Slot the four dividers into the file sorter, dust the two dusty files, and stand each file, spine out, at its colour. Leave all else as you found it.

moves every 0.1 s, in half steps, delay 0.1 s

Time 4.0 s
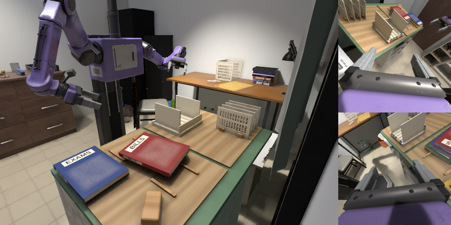C523 R420569440577549541541510409094e391469456 L510554541487548413402480503094e485557661

hold
B504500498
B516500494
B532500489
B546499483
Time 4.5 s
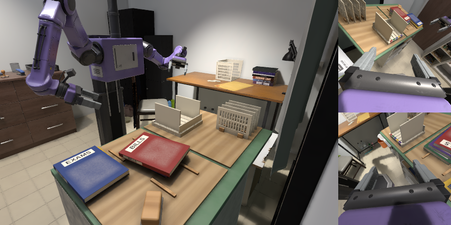C523 R422568437578548539540509409094e394469453 L514553537486547413402480505094e491557656

B556499479
B561499478
R498500499 B560499480
B554499480
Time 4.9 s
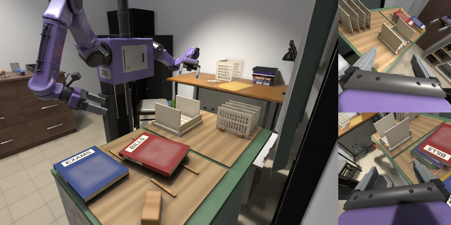C523 R434569421580549535535510407094e407469440 L532554516481548414403479511094e515557637

B544499483
B531500489
B515500495
hold
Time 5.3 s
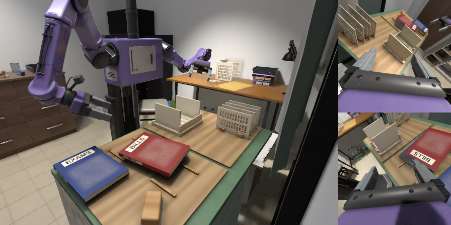C523 R441569411581549532531510406094e413469432 L542555503477548415403479514094e529557625

hold
hold
hold
hold
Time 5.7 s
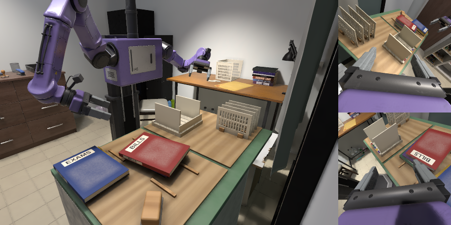C523 R440569412581549532531510406094e413469432 L541554504478548415403480514094e529557625

L548500498521486492475e546422509
L588498497538470483460e582332507
L610498480546460481460e600254492
L598504461540458484481e579240457
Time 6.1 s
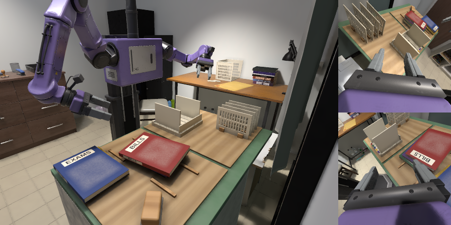C523 R440568413581549532531509406094e413469432 L553554503492563422401485498037e540535626

L585510444536458487489e561258418
L572518415532456489500e557294362
L561524383530456492500e553330310
L545530354524456495500
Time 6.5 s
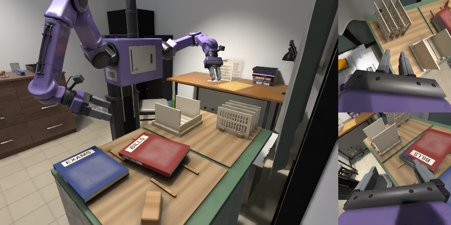C523 R440568413581549532531509406094e413469432 L567557490515577438405495471026e550496606

L534534341517458499500
L522534338512458500500
L515534341509460501500
L507534344505458499500
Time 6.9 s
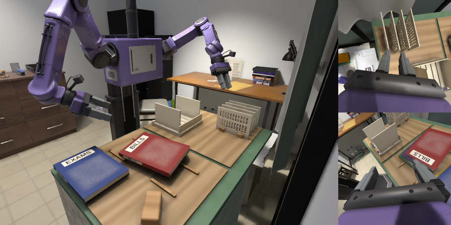C523 R440569412581549532531510406094e413469432 L572562463529583452415500448026e552485567

L503534346504458498500
L497534356501456494500
L492530377500460493500
L492520420497472493500
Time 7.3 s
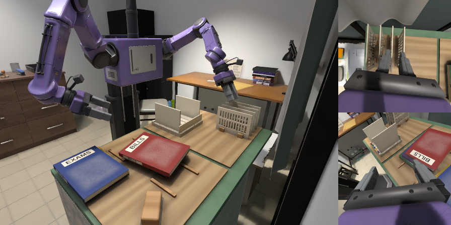C523 R440569412581549532531510406094e413469432 L572568437541583463430503428026e544492536

hold
hold
hold
hold
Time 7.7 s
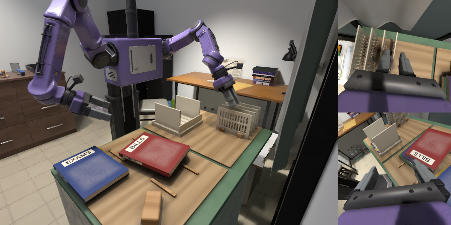C523 R440569413581549532531509406094e413469432 L571569433545582464435503424026e541494530

L505518496500500500497
L506536494500500500497
L507552497
L505550499
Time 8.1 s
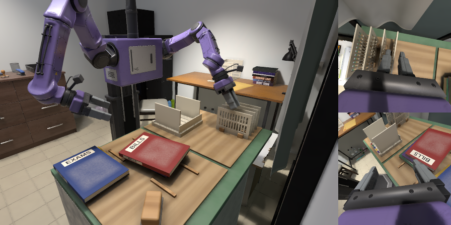C523 R440569412581549532531510406094e413469432 L572574432545582464435503424023e542497529

L502536501
hold
hold
L499500502500500500477
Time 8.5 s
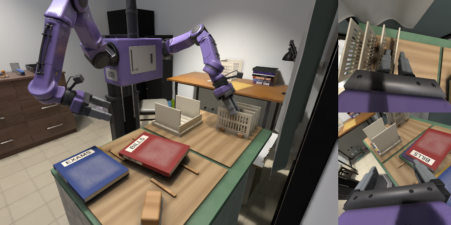C523 R440569412581549532531510406094e413469432 L572579432545582464435503424023e542499528

hold
L500500500
hold
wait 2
L500474500
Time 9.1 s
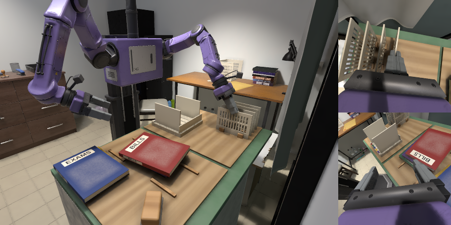C523 R440569412581549532531510406094e413469432 L572579432545582464435503424003e542499528

L500450500
L502428501
L492426502
L458430508502496501500e479450511
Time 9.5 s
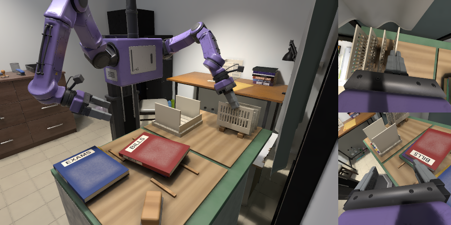C523 R440569412581549532531510406094e413469432 L571567432545582464435503424003e541495530

L416440515502494501500e465438507
L377460522502492504500
L356480526
L348492528502496504500
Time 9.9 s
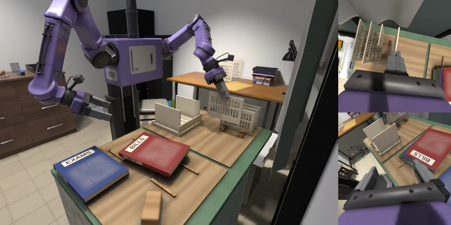C523 R440569412581549532531510406094e413469432 L554561435545583466437502422003e535484532

L349496531
L350492534501500503500
L351490535
L350488536499504502500e444462497
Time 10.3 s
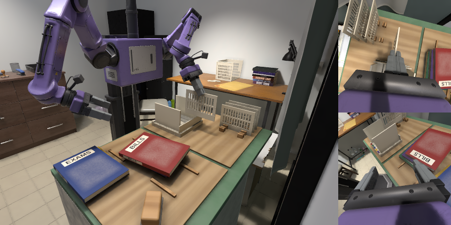C523 R440569412581549532531510406094e413469432 L528559441544583467438502422003e527477531

L355492537497506501500
L375508535496506500500
L402528528496506500500
L441564516
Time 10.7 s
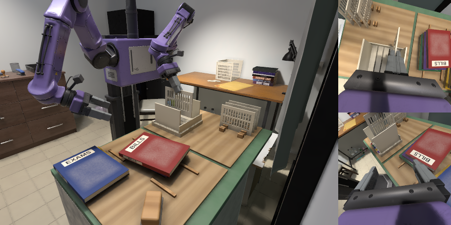C523 R440569412581549532531510406094e413469432 L506560447544582464435501424003e518473530

L474586505498502499500
L493574500
L498540499
hold
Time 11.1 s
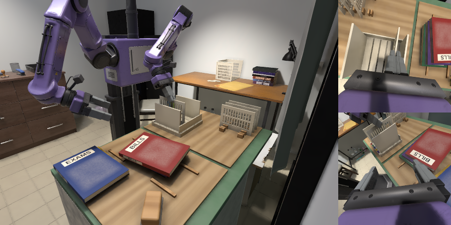C523 R440569412581549532531510406094e413469432 L503572447544582463435501424003e516477524

hold
hold
L502500501
L502504501499500502500
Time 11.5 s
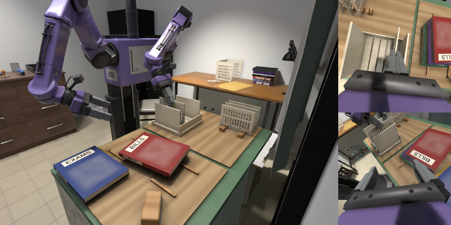C523 R440569412581549532531510406094e413469432 L503572448544582463435500424003e517477524

L501508503
L501512503
L501514503
L500514500
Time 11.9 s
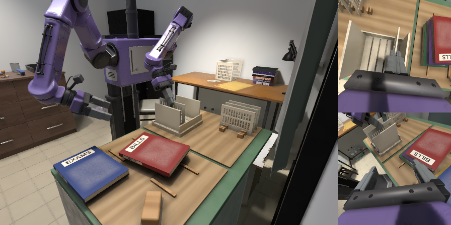C523 R440569412581549532531510406094e413469432 L503574448543582462435499424003e517478524

L500514500
L500514500
L500514500
L500514500
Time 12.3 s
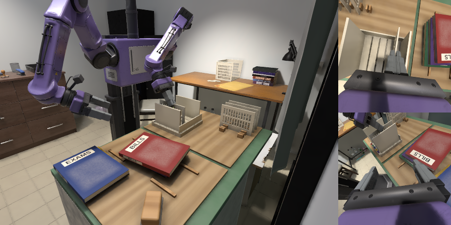C523 R440569412581549532531510406094e413469432 L503576448543582462435500424003e517479522

L500514500
hold
hold
hold
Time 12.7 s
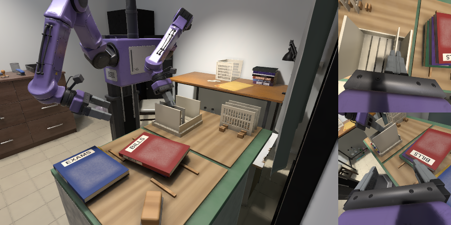C523 R440569412581549532531510406094e413469432 L503578448543582462435499424003e517480522

L500500500
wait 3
L500500500500500500515
hold
hold
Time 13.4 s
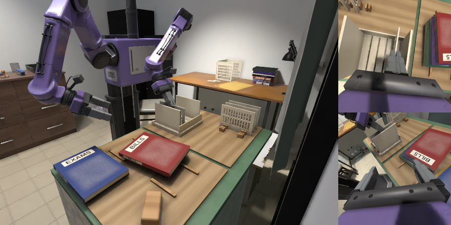C523 R440569412581549532531510406094e413469432 L503578448543582462435500424018e517480522

hold
L500498500
L500482500
L501460503
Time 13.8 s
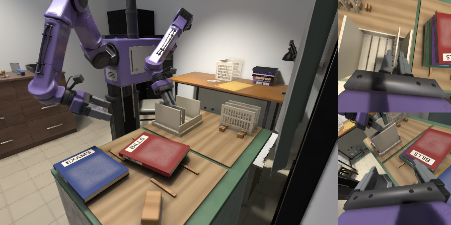C523 R440569412581549532531510406094e413469432 L503577448543582462435500424018e517480522

L501438503
L503430502500500500504
L530438497502500501500
L567452493505498499503
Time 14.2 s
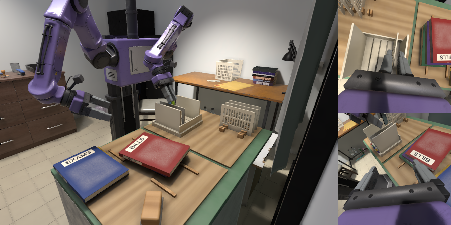C523 R440569412581549532531510406094e413469432 L503567448543582462435499424022e519475527

L609476488507498500500
L639496485507498500500e550512525
L654514487505498499500
L659520488505498499500
